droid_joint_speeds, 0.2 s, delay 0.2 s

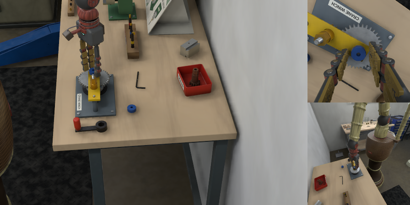R joints -7 24 33 103 0 20 -4, 513 57 101, -1 0 -100, -20 98 0, 42. Torso joints 409. Camera 69 -1293 1181, 34 67 -66, 90 -44 1

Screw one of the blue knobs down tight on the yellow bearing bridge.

[0.00, -0.03, 0.03, 0.02, 0.02, -0.06, -2.13, 0.68, 0.000]
